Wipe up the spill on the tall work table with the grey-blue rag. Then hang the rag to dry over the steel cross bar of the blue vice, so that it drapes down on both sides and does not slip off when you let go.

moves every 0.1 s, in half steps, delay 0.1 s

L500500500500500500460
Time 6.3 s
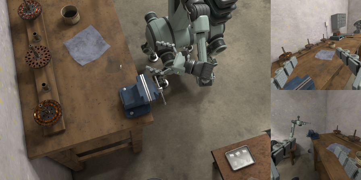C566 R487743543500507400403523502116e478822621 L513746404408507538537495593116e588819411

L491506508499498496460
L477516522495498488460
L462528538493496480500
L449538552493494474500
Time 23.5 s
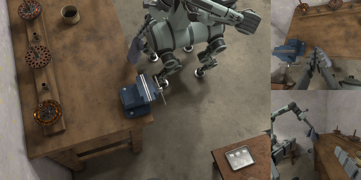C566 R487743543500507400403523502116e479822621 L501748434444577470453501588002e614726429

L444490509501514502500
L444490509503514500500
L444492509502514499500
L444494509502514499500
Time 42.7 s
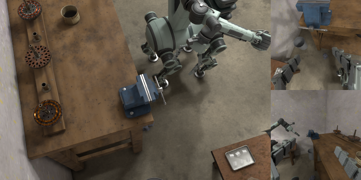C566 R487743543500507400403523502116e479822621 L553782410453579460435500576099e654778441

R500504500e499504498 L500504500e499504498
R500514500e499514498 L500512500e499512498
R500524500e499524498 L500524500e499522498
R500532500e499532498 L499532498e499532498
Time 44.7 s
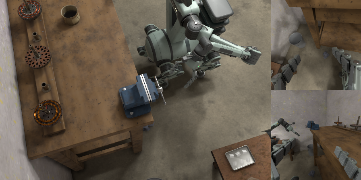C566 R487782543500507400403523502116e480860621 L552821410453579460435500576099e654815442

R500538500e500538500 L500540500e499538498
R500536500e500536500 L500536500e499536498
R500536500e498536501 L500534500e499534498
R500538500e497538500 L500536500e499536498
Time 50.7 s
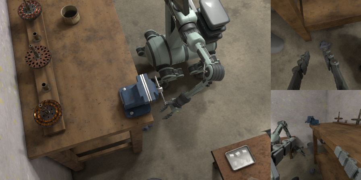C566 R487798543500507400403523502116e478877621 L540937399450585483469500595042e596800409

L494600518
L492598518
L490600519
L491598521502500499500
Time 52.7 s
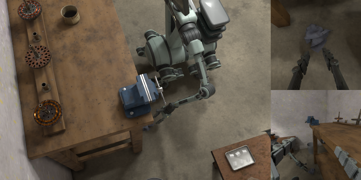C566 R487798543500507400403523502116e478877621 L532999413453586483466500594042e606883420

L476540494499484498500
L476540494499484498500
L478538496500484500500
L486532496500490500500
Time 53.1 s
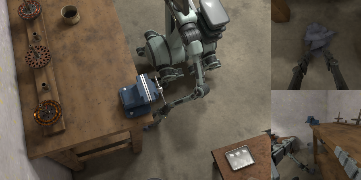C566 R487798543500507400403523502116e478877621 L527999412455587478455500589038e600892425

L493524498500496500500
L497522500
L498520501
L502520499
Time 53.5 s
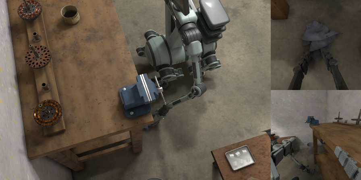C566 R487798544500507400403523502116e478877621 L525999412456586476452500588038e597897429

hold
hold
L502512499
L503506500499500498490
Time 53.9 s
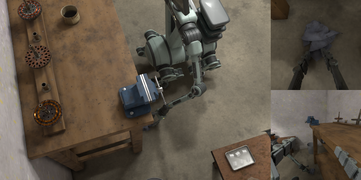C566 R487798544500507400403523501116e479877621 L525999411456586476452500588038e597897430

L503506500499500498490
L502506499500500500490
hold
L503506497499500498490
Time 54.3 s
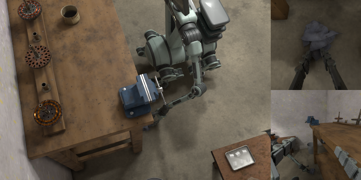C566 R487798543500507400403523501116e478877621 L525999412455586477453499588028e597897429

L503506497499500498490
L505506496499498498490
L506506495499498498490
L506506498499500498493
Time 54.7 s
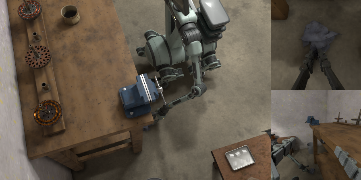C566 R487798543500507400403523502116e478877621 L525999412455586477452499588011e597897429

hold
L504504499499500498495
hold
hold
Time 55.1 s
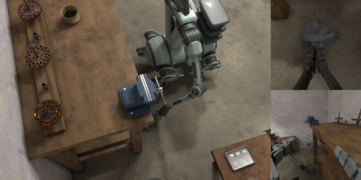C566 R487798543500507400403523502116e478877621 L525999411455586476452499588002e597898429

L503504500
hold
hold
L504484499
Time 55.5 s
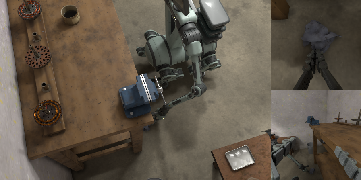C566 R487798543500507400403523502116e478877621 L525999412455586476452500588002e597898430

L507462499
L506446500
L507442502
L508440501
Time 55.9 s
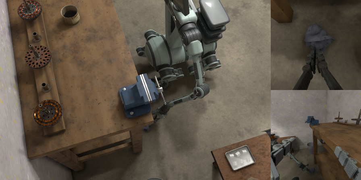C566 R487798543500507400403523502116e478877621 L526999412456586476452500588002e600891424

L510440496
L510436494500502500500
L512428490500504500500
L517418486500506500500e520420465
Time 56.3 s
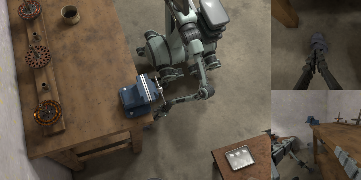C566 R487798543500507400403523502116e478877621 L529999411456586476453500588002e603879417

L518410481501506502500
L520406480500506503500
L520406480498506501500
L520406480500506500500
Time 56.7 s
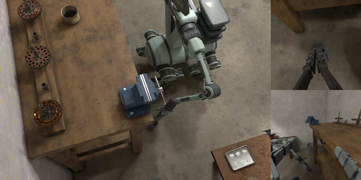C566 R487798543500507400403523501116e478877621 L533980407454586478457500590002e607859408

L518404481501506502500
L517404483501506502500
L514404483
L514402483498504501500
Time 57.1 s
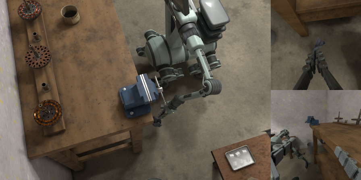C566 R487798543500507400403523502116e478877621 L538959403453586480460500592002e599832403

L513400481
L513398481
L510396484
L507394483500500503500
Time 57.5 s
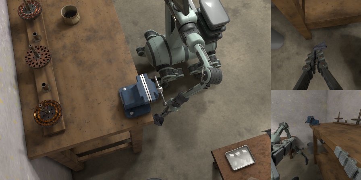C566 R487798543500507400403523502116e478877621 L540936400452586480461500592002e594805407

L505394485
L504394486500502503500
L504394486
L502394490500500503500
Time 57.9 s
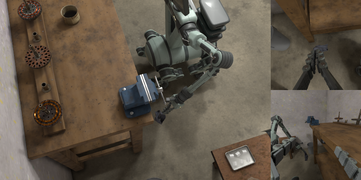C566 R487798543500507400403523501116e478877621 L542913397451585480462500592002e603785420

L499394496
L497394500498498504500
L495396504498496504500
L491408508498494504500
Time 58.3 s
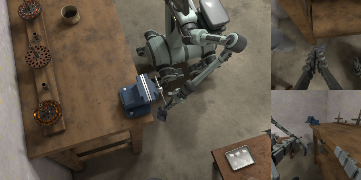C566 R487798543500507400403523501116e478877621 L542889396449583478460500592002e619775438

L489420512498494504500e563510551
L488422513498494504500e600556536
L488412513497492505500e603578530
L486402520497492505500e582572524
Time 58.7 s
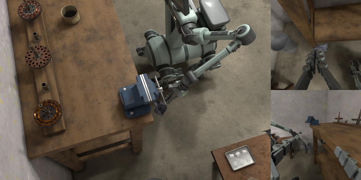C566 R487798543500507400403523501116e479877621 L539870399448582474456500590002e633777450

L482400528498492507500e557560517
L478402535500492506500e540552500
L476406542498492504500e524550482
L475406545498492504500e511544467
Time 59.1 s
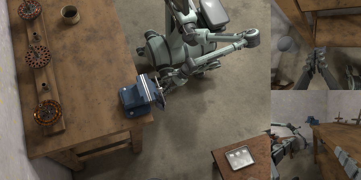C566 R487798543500507400403523501116e478877621 L536848406447579468449501586002e647790454

L472410550500492506500e495540451
L468414554500492506500e478530437
L467416557498492504500e460518429
L467416560500494503500e453486448
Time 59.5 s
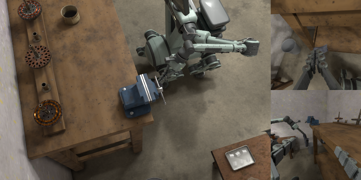C566 R487798543500507400403523502116e479877621 L530828417447576462443501582002e647798445

L467420560501494504500e453456477
L469426556501494504500e453452482
L474444544500496503500e461460489
L481466530e472474492
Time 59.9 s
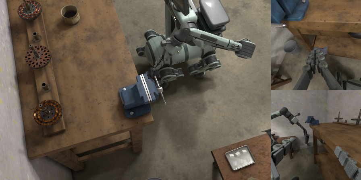C566 R487798543500507400403523502116e478877621 L524810428448574458438501578002e637791438

L489484515501500502500e486492493
hold
L498502501
hold
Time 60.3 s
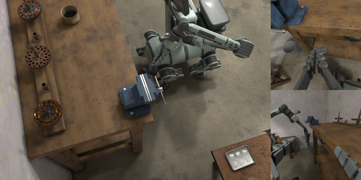C566 R487798543500507400403523502116e478877621 L523807431448574458438500578002e633788437

hold
hold
R500498500 L500498500
R500490500e502490499 L500490500e500488500
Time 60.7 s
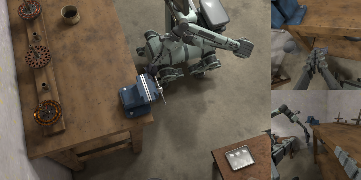C566 R487798543500507400403523502116e478877621 L523807431448574458438500578002e633788437

R500478500e502480499 L500478500e500476500
R500470500e502470499 L500468500e500468500
R500462500e500462500 L500462500e500464500
R500452500e496452501 L500454500e498456501
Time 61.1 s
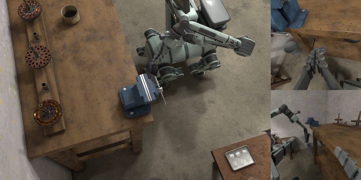C566 R487793543500507400403523502116e478872621 L522802431448574458438500578002e633784437

R500450500e496450501 L500450500e498454501
R500454500e497454500 L500454500e498456501
R500460500e500458500 L500458500e500458500
R500460500e500460500 L500460500e500458500
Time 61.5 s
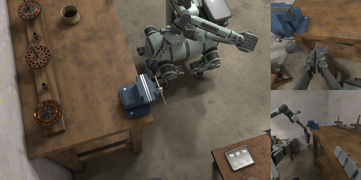C566 R487782543500507400403523502116e477862621 L523791431448574458438500578002e633774437

R500460500e500460500 L500460500e500458500
R500458500e500458500 L500458500e500458500
R500458500e500458500 L500456500e500458500
R500460500e500460500 L500460500e500460500
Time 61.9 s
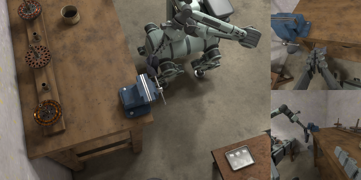C566 R487773543500507400403523502116e477852621 L522782431448574458438500578002e633765437

R500464500e503464500 L500464500e500462500
R500462500e500462500 L500462500e501460502
R500462500e500462500 L500462500e501460502
R500462500e500462500 L500462500e500462500
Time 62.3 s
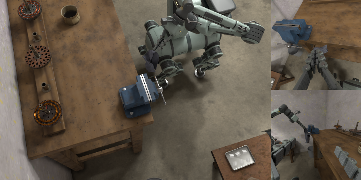C566 R487764543500507400403523502116e477844621 L523773431448574458438500578002e633756437

R500460500e500460500 L500460500e500462500
R500460500e500460500 L500460500e500460500
R500460500e500460500 L500460500e500460500
R500462500e500462500 L500462500e500460500
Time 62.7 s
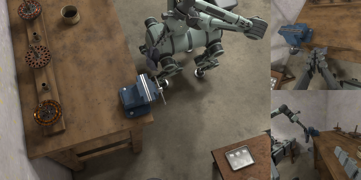C566 R487755543500507400403523502116e477835621 L522764431448574458438500578002e633747437

R500462500e500462500 L500462500e500462500
R500464500e502464499 L500464500e500462500
R500464500e503466500 L500464500e502462499
R500470500e507472499 L500470500e503464497
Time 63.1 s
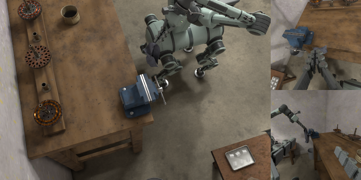C566 R487747543500507400403523502116e477826621 L522756431448574458438500578002e633739437

R500480500e507482499 L500480500e502474499
R500490500e502492499 L500490500
hold
L500498500
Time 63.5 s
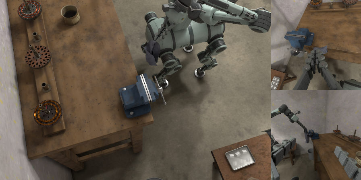C566 R487743543500507400403523502116e479822621 L522752431448574458438500578002e633733437

hold
hold
hold
hold
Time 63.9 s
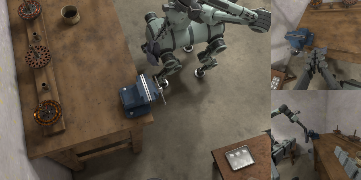C566 R487743543500507400403523502116e478822621 L522752431448574458438500578002e633733437

hold
hold
hold
hold
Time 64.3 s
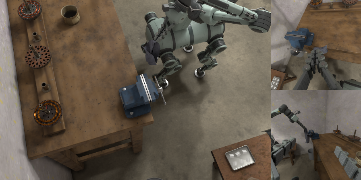C566 R487743543500507400403523502116e478822621 L522752431448574458438500578002e633733437

hold
hold
hold
hold
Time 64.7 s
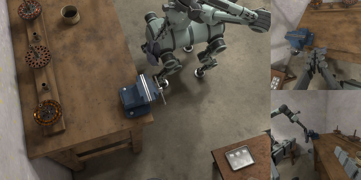C566 R487743543500507400403523502116e478822621 L522752431448574458438500578002e633733437

hold
hold
hold
hold
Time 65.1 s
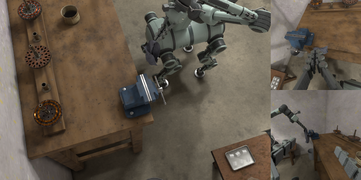C566 R487743543500507400403523502116e478822621 L522752431448574458438500578002e633733437

hold
hold
hold
hold
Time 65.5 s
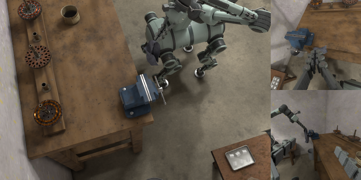C566 R487743543500507400403523502116e478822621 L522752431448574458438500578002e633733437

hold
hold
hold
hold
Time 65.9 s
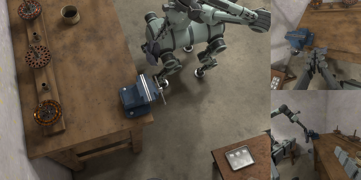C566 R487743543500507400403523502116e478822621 L522752431448574458438500578002e633733437

hold
hold
hold
hold
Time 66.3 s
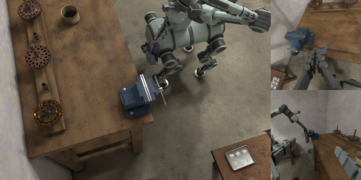C566 R487743543500507400403523502116e478822621 L522752431448574458438500578002e633733437

hold
hold
hold
hold
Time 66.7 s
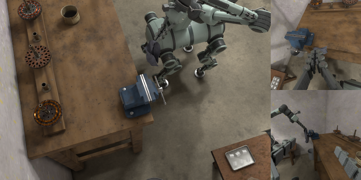C566 R487743543500507400403523502116e478822621 L522752431448574458438500578002e633733437

hold
hold
hold
hold
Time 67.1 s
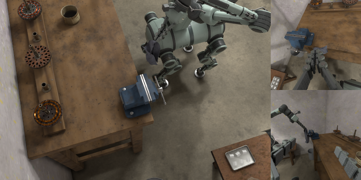C566 R487743543500507400403523502116e478822621 L522752431448574458438500578002e633733437

hold
hold
hold
hold
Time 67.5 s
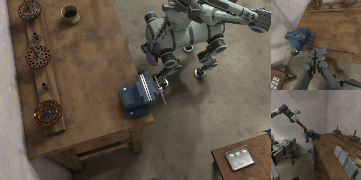C566 R487743543500507400403523502116e478822621 L522752431448574458438500578002e633733437

hold
hold
hold
hold
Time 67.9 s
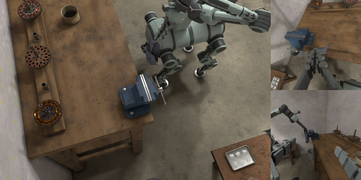C566 R487743543500507400403523502116e478822621 L522752431448574458438500578002e633733437

hold
hold
L498522494502498499500
L493548485503496497500
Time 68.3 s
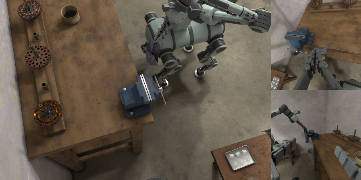C566 R487743543500507400403523502116e478822621 L522753431448574458438500578002e633733437

L490572477503494497500
L488584474503494495500
L485586471503494495500
L483584468505492493500
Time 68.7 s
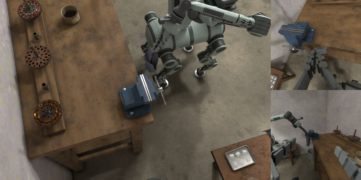C566 R487743543500507400403523502116e478822621 L520769426452577458435500576002e632736433

L476572463503490497500
L471558457500490500500
L473542447500490500500
L479530442500492500500
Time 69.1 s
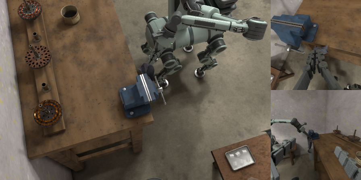C566 R487743543500507400403523502116e478822621 L514784417456579457430500571002e626736428

L492516438
L506504439498498501500
L517494443
L525492449
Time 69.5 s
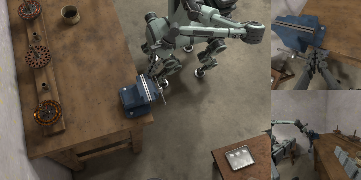C566 R487743543500507400403523502116e478822621 L514787404457579456428500569002e624738425

L534490463
L543488476
L546492486
L546500489
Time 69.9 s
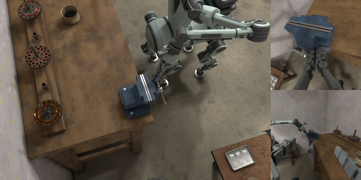C566 R487743543500507400403523501116e478822621 L522785396457579456428499569002e632741429

L546510492
L544518496
L538526499498498501500
L531534497497500503500e532526522
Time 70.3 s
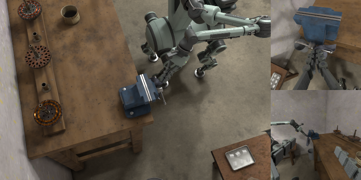C566 R487743543500507400403523501116e478822621 L531788395457578455428500569002e641743437

L524538495497502503500e528538511
L518540493497502503500e521530509
L508542493495504504500e513518509
L499542493495506504500e510514505
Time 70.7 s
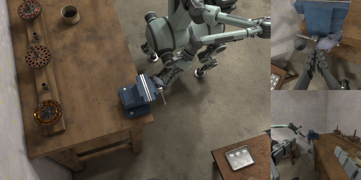C566 R487743543500507400403523501116e478822621 L536796394454576454429499570002e647750441

L498542491495508504500
L495540491495508504500
L493538492495508504500
L492538494495508504500
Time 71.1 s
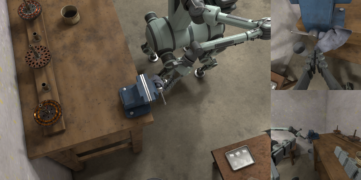C566 R487743543500507400403523502116e478822621 L535805392448572454433500575002e649753442

L490536495495508504500
L492530497497506503500
L495518497498504501500
hold
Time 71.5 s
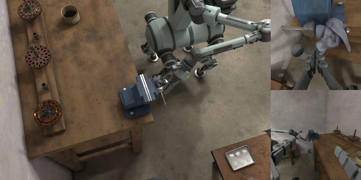C566 R487743543500507400403523502116e478822621 L533813391444570455438500578002e649755440

hold
hold
hold
hold
